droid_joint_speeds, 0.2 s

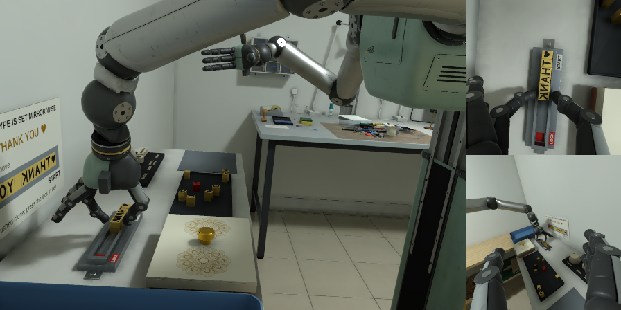R joints -15 48 40 120 -64 36 151, 454 -292 1124, 47 88 -7, 87 -47 -12, 126, tips 0 -75 145, 23 74 147, 0 74 147, -23 74 147. L joints 90 32 -114 70 -52 20 133, 651 188 843, 6 -32 -94, -100 -1 -6, 24, tips 0 22 145, 23 -96 135, 0 -20 147, -23 -95 135. Torso joints 737. Base. Camera 474 819 1152, -5 -96 -27, -100 3 7

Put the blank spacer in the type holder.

[0.00, 0.00, 0.00, 0.00, 0.00, 0.00, 0.00, 0.00, 0.000, 0.000, 0.000, 0.000, 0.000, 0.000, 0.000, 0.000, 0.000, 0.000, 0.000, 0.000, 0.09, 0.03, 0.05, 0.08, -0.10, 0.01, 0.03, 0.81, 0.000, 0.000, 0.000, 0.000, -0.009, -0.007, 0.000, 0.000, 0.000, 0.000, -0.010, -0.008, 0.000, 0.000, 0.000, 0.00]
